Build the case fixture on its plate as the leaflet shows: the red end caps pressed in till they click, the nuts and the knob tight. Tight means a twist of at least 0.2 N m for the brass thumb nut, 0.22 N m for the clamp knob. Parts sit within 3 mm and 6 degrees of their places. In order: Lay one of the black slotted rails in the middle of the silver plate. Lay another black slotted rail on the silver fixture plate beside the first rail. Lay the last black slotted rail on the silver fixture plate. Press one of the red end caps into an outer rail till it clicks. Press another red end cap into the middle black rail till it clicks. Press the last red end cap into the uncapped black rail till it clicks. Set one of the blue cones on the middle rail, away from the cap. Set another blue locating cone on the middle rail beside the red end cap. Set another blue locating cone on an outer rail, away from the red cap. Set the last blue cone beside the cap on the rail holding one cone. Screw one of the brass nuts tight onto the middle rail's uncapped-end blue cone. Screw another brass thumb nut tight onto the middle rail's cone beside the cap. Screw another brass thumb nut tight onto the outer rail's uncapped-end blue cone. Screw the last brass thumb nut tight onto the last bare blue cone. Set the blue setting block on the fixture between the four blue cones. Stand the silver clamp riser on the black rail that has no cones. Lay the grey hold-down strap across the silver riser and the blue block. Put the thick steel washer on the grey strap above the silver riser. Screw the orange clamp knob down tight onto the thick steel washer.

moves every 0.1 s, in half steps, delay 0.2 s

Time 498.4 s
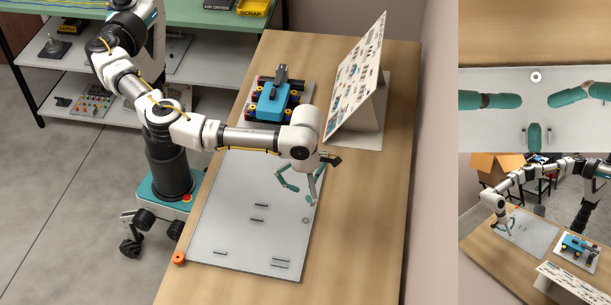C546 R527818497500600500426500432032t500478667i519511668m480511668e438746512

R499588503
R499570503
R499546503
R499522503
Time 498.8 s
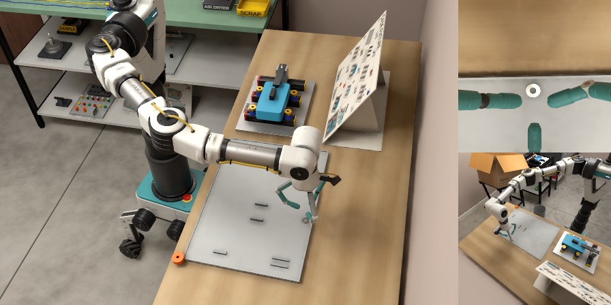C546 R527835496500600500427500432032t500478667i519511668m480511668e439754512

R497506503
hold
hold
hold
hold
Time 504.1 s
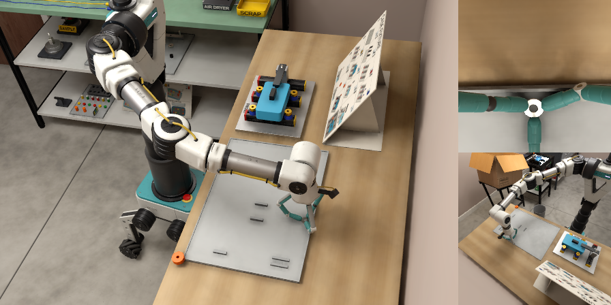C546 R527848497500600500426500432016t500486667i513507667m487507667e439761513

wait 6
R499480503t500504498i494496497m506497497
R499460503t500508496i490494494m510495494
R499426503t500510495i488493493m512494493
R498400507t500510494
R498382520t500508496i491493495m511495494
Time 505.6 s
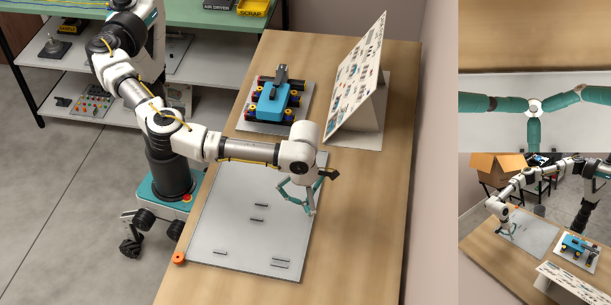C546 R527828499501600500426500432016t500486667i512508667m487507667e437751511

R491472626
R491490632
R491494632
R491496632
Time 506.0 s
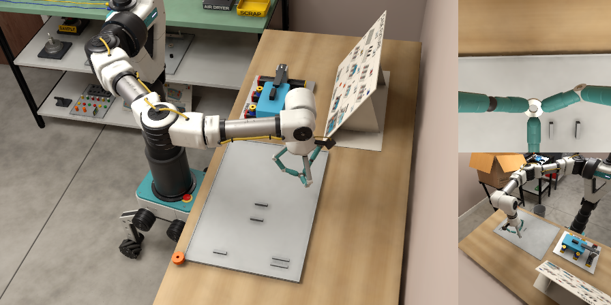C546 R525817517501600499426500432016t500486667i512508667m487507667e436747510

R491498632
R492498634
R491498632
R489498633e537498527
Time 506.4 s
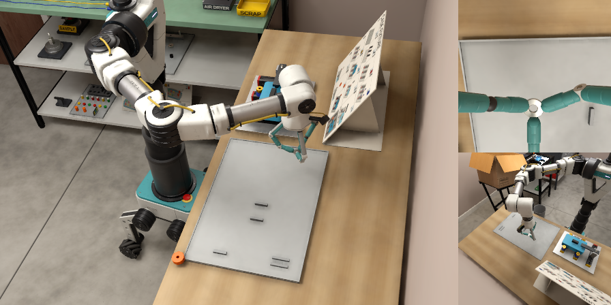C546 R524817539500600499426500432016t500486667i512508667m487507667e439747512

R489498633
R491498632t500507496i493493496m510497495
R491496632
R491498632
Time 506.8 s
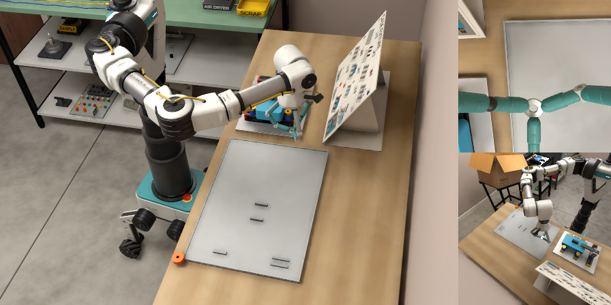C546 R522817563500600499426500432016t500486667i512508667m487507667e446747517

R491498632
R491498632
R491498632
R491498632
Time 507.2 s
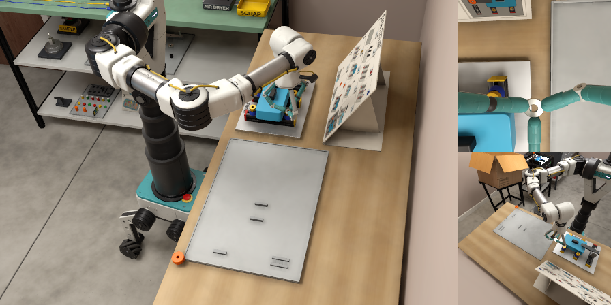C546 R521817586500600499426500432016t500486667i512508668m487507667e456747526

R491498632502500499500i492492495
R491498632i492492494
R491498630i491492494m510496494
R489498633t500508496
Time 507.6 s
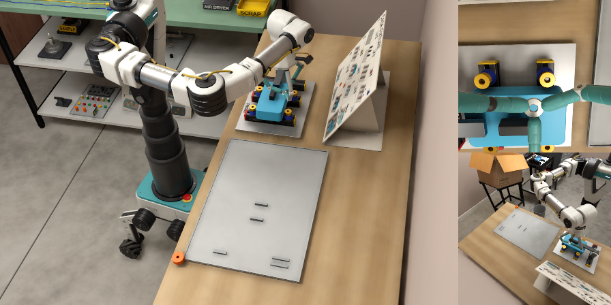C546 R520817609500600499426500432016t500486667i512508668m487507667e466747539

R491498630
R491498626t500508495m511495494
R492498617
R493498594
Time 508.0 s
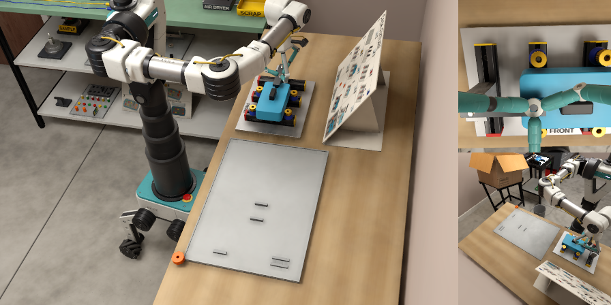C546 R518817632500600500426500432016t500486667i513507667m487507667e474747555

R494498568
R495498535
hold
hold
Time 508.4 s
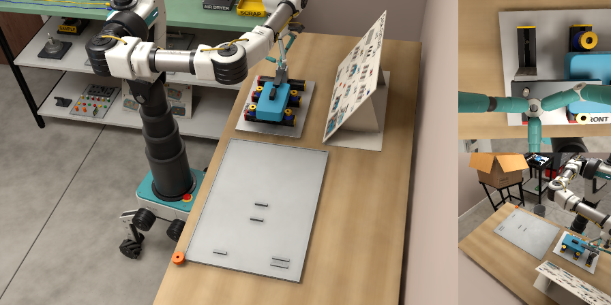C546 R517817649500600500426500432016t500486666i513507667m487507667e479747569

R499498503
hold
hold
R500502500
R504504499i490493493
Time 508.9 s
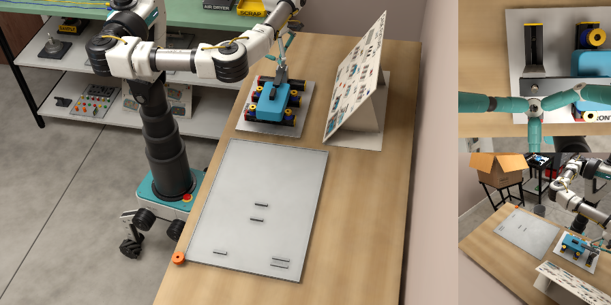C546 R517816651500600500426500432016t500486666i513507667m487507667e479747570

R506506498
R508506499
R506506500498500501500
R506506500
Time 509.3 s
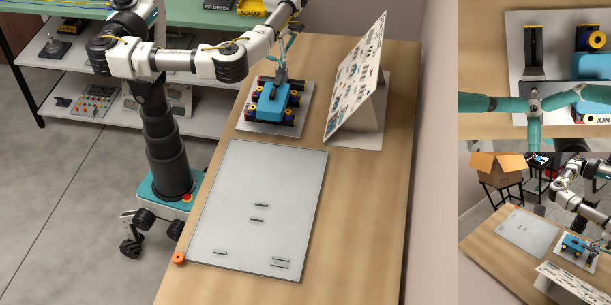C546 R518817650500600500426500432016t500486666i512507667m487507667e479747570

R506508498
R506508498
R504508499
R501510502
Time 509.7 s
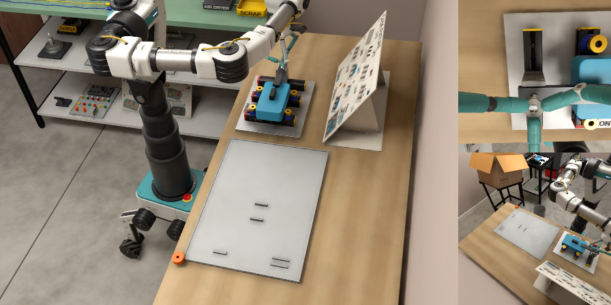C546 R519819650500600500426500432016t500486666i512507667m487507667e479748571

R499512503
R499512503
R499510503
R499510503
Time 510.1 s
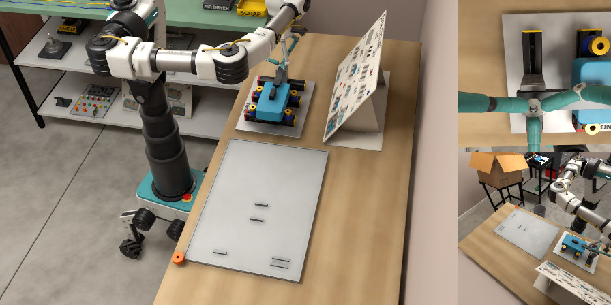C546 R520821650500600500426500432016t500486666i512507667m487507667e479749571

R499512503
R499512503
R499512503
R499510503
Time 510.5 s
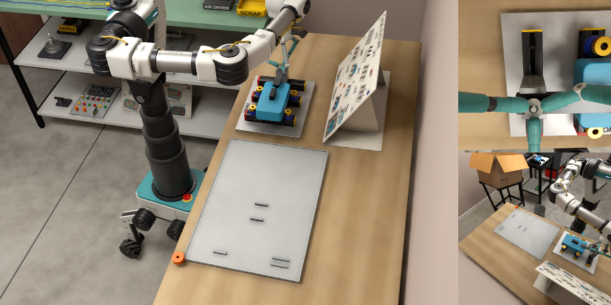C546 R520823650500600500426500432016t500486666i512507667m487507667e479750571

R499498503t500507497i491493495m510496496
Ri491493495m510496495
hold
Ri491493494
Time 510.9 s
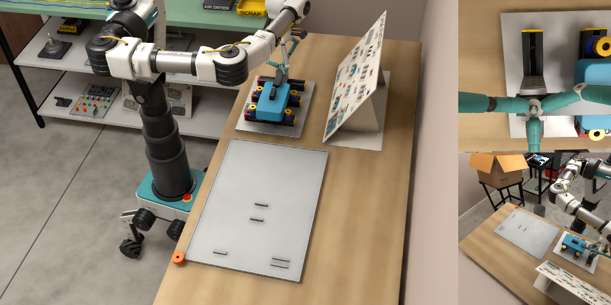C546 R520824650500600500426500432016t500486666i512507667m487507667e479750571

hold
hold
Rt500505497i493495496m508497496
Rt500501499i498498499m502499499
Rt500499500i501500500m499500500
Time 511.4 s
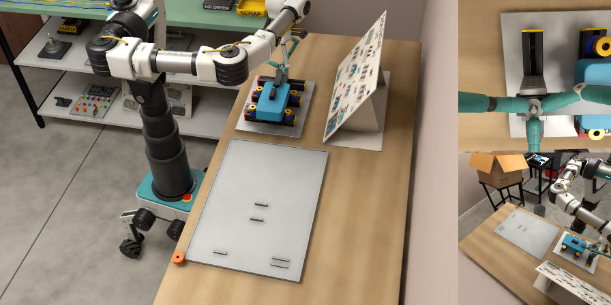C546 R520824650500600500426500432016t500486666i512507667m487507667e479750571

Rt500498500i501501500m499501500
Rt500498500i502502500m498502500
Rt500497500i503502500m497502500
Rt500495500i505503500m495503500
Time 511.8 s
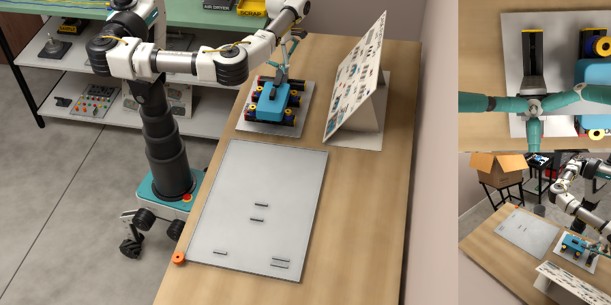C546 R520824650500600500426500432018t500485666i513508667m486507667e479750571

Rt500495501i504502500
hold
hold
hold
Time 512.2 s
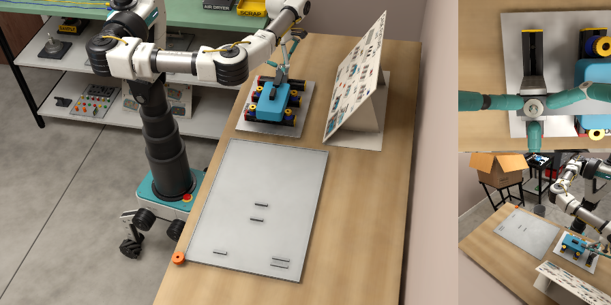C546 R520824650500600500426500432029t500479667i518511667m481511667e479750571

hold
R498494501
R498480501
R498460501
R499432503
R496416495
R481430464
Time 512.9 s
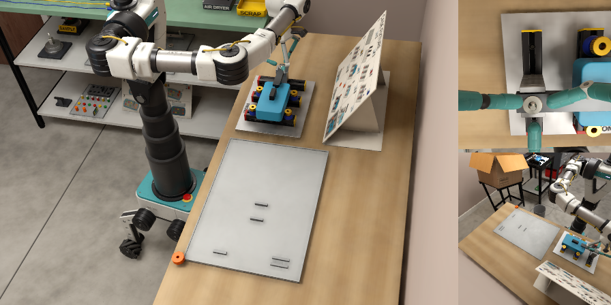C546 R520821649500600500426500432030t500479667i518511667m481511667e479749570

R465454432
R456480410
R456490410
R465498430
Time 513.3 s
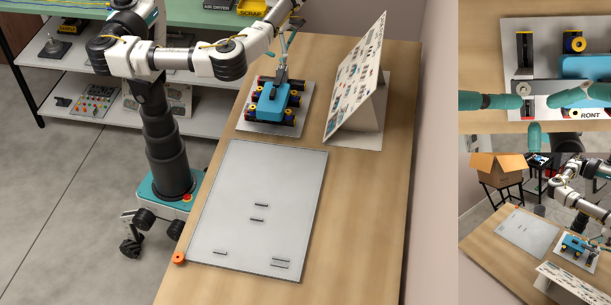C546 R517809644500600499426500432030t500479667i518511667m481511667e478742565

R475498454
R486500477
hold
hold
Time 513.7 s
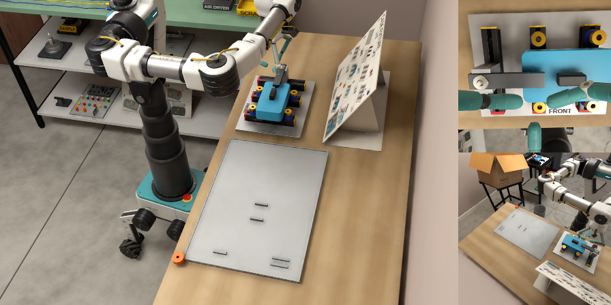C546 R511808630501600500426500432030t500479667i518511667m481511667e472742551

R499498504
hold
hold
hold
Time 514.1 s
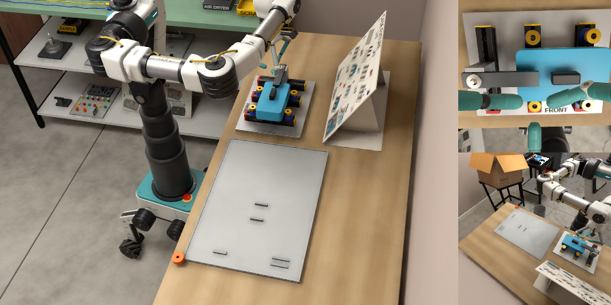C546 R510808629500600500426500432030t500479667i518511667m481511667e472743550

hold
R499500503
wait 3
Rt500499501i501500501m500500501
Rt500490512i509505512m492505512
Rt500464528i529517528m471517528
Rt500441530i544525530m456526530
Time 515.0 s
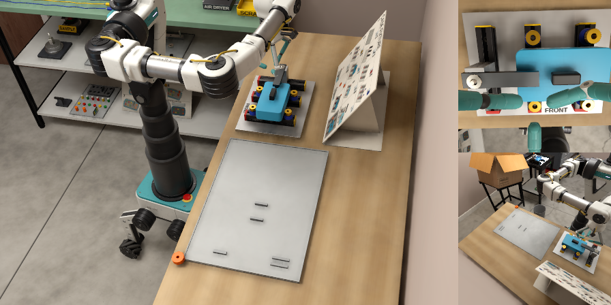C546 R510808629500600500426500432031t500478668i519511668m481511668e472743550

Rt500441518i548528519m452528519
hold
Rt500484499i520511499m481511499
hold
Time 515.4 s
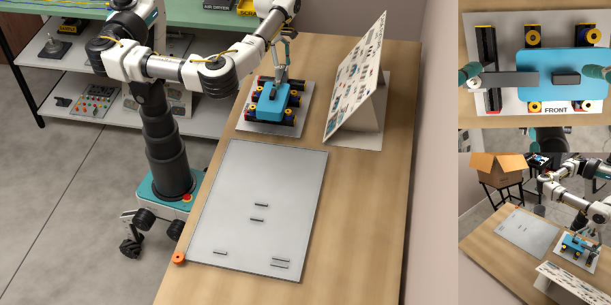C546 R510808629500600500426500432155t500412700i571541701m429541701e472743550

hold
R491500486500498500500t500504500i496498500m503498500
R482500466500494500500t500510500i491495500m509495500
R470502438501490497500t500512500i489494500m511494500
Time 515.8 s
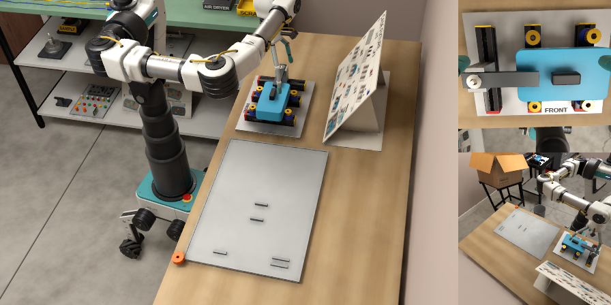C546 R510808629500600500426500432175t500403699i583548699m417548699e472743550

R462502420501488497500t500512500i490494500m510494500
R456504410501486497500t500512500i490494500m510494500
R452504406500486500500t500512500i490494500m510494500
R452506406500486500500t500512500i490494500m510494500
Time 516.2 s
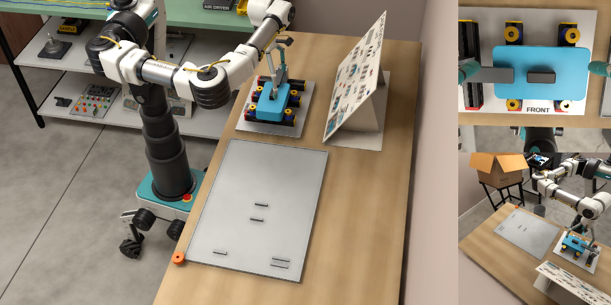C546 R505809618501600500431501428149t500419700i570540700m430540700e466743540

R453506408500486500500t500512500i490494500m510494500
R453506408500486500500t500512500i489494500m510494500
R453504408500486500500t500512500i489494500m510494500
R452504406499486498500t500512500i489494500m510494500
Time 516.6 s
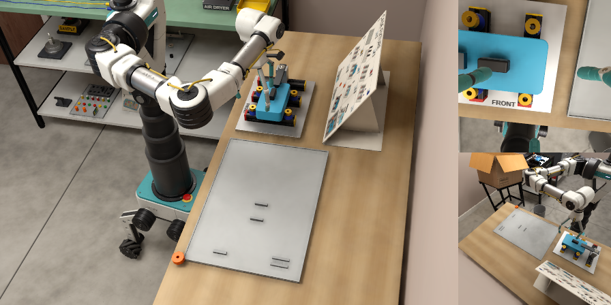C546 R497810601502600501437503422118t500435700i557533699m443533700e454745525

R452504406499486498500t500512500i489494500m510494500
R453504408499484498500t500512500i490494500m510494500
R453504408498484501500t500512500i490494500m510494500
R453504408498486501500t500512500i490494500m510494500
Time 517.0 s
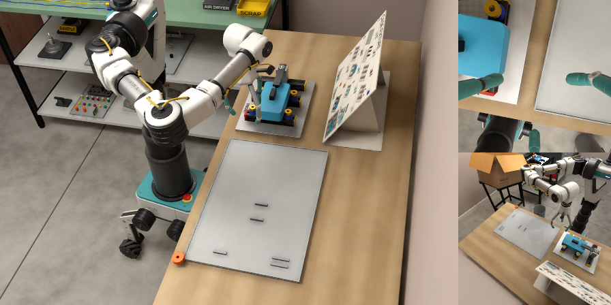C546 R489811584504600502444504417087t500450700i543525699m456525700e438747512

R453504408500486500500t500511500i490494500m510494500
R453504408499486498500t500504499i495497499m505497499e384502458
R452504406499486498500t500514497i483490496m518490496e382498465
R452504406499486498500t500502500i498499500m503499500
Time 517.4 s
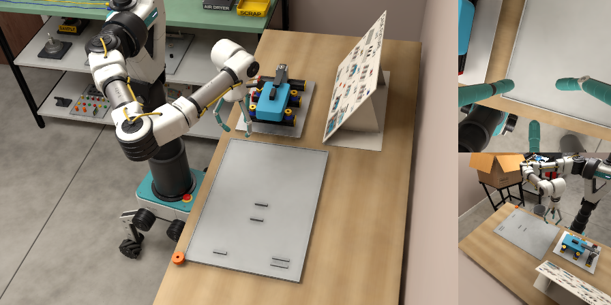C546 R481813567504600502452504412059t500465700i531518700m468518700e420749502

R455502408499486498500t500508499i491495499m509495499
R455504408499486498500t500495502i506504502m494504502
R453504408499486498500m496502501
R452504406499486498500t500495501
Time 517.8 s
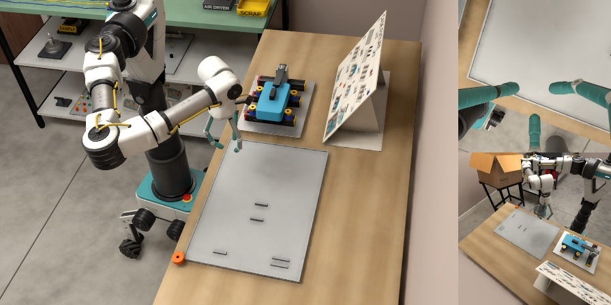C546 R473814550506600503460505408041t500472698i523513698m477513698e400749497

R452502406499484498500
R455502408497486499500
R453504408497486499500
R453504408499486498500
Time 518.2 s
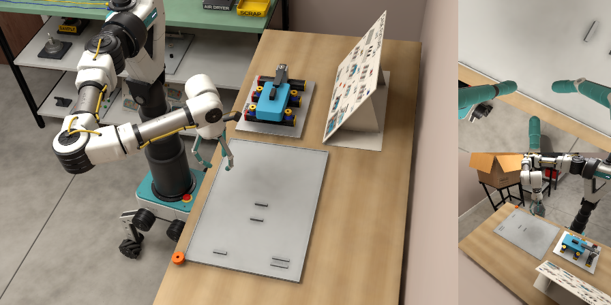C546 R465815533507600504469506405051t500468699i527516699m472516699e381749496

R452504406499486498500
R452504406499486498500
R455504408499486498500
R455504408499486496500
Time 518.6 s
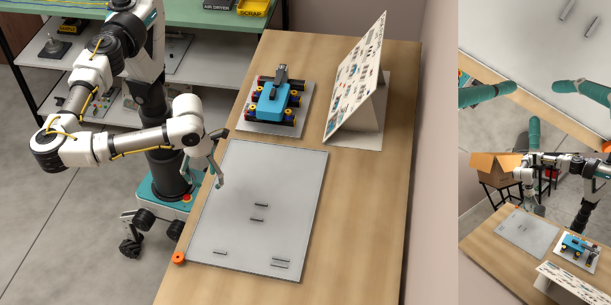C546 R457816516507600504477506403051t500468699i527516699m472516699e366749498

R455502408497486497500
R452504406497486499500
R452502406497484499500
R452504406499484498500
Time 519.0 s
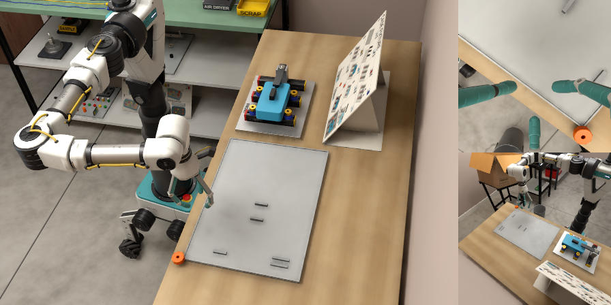C546 R449817499509600504486506401051t500468699i527516699m472516699e355748501

R453504408499486496500
R453508408499486496500
R456516411497486497500
R461538425497488499500
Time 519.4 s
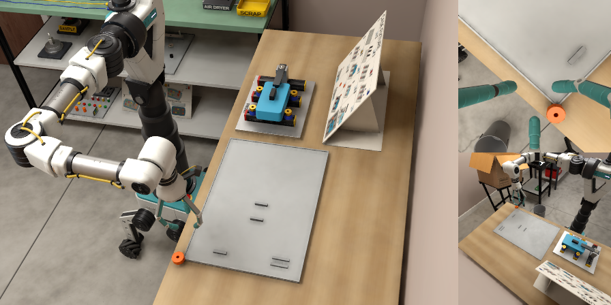C546 R441818482510599505495506400051t500468699i527516699m472516699e349747503

R469558441497492499500
R479562463
R490552482498498501500
R497530497
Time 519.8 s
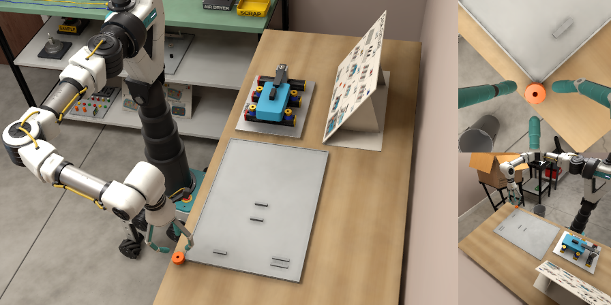C546 R435826469510599506502506400051t500468699i527516699m472516699e347747504

hold
hold
hold
hold
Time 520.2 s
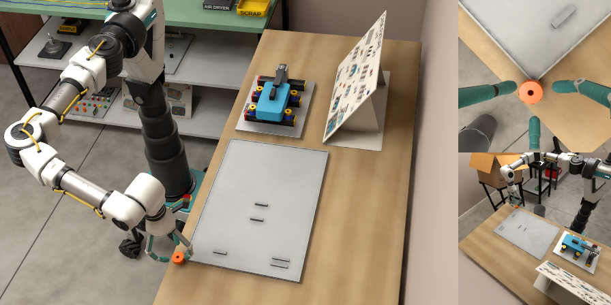C546 R434831467510599505503505400051t500468699i527516699m472516699e347748504

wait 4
R496510506501500496500
R493522509499500492500
R491534510499500492500
R493534509500500494500
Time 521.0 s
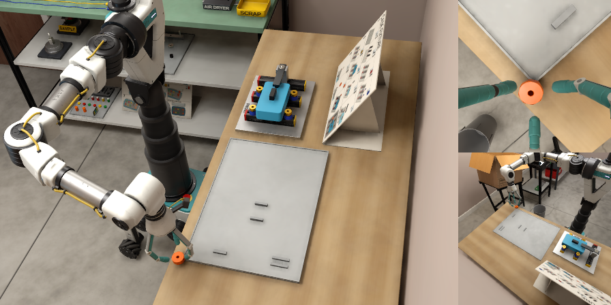C546 R434832467511599505503505400051t500468699i527516699m472516699e347748504

R500528506
R501520504
R501512504
hold
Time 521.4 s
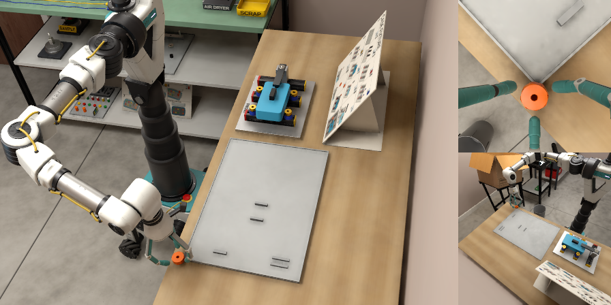C546 R433838468514599505503505400051t500468699i527516699m472516699e345747505

hold
hold
Rt500502500i498499500m502499500
Rt500508500i493496500m507496500
Rt500512500i490494500m510494500
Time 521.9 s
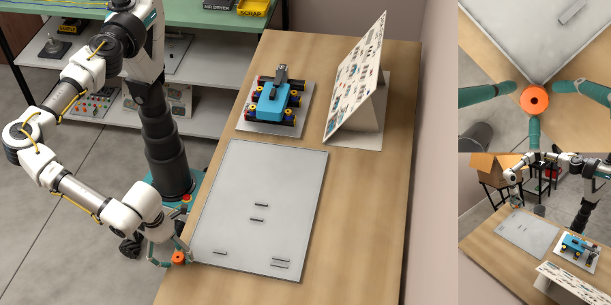C546 R434840468515599505503505400051t500468699i527516699m472516699e345747505

Rt500502500i500499500m501500500
Rt500505498i494496498m507496498
Rt500511496i486492495m514492495
Rt500518495i478487493m522487493
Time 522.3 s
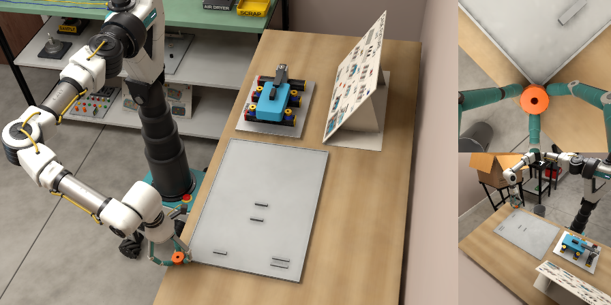C546 R434840468515599505503505400037t500475699i522512699m478513699e345747505

Rm521488493
hold
hold
R501478504
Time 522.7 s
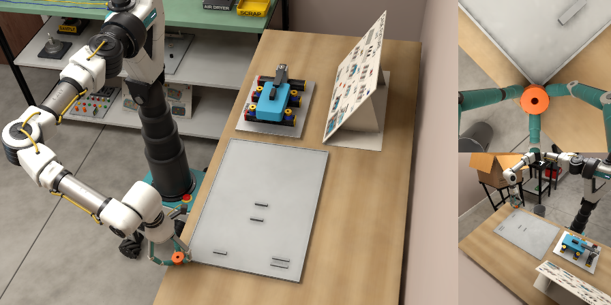C546 R434840468515599505503505400031t500478698i519511699m481511699e345747505

R509458507500498500500
R527432516500494500500
R549420532498488501500
R572424549496478501500
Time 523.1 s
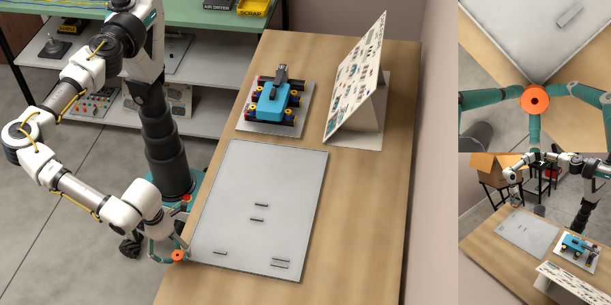C546 R434836469515599505504505400031t500478698i519511699m481511699e345747505

R588438565494470500500
R598448574494464500500
R601452577494462500500
R599454582494462502500
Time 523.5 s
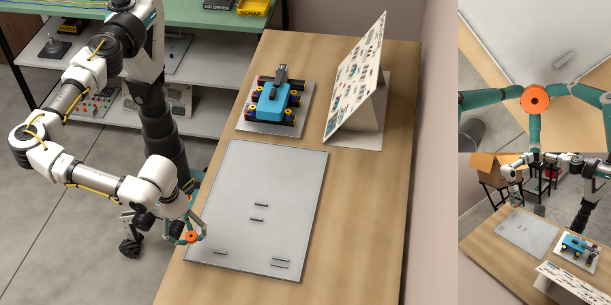C546 R447824477514599505517502402031t500478698i519511699m481512699e351748502

R594460588494462502500
R588462594494460500500e585504483
R584466600494460500500
R577468606496460499500
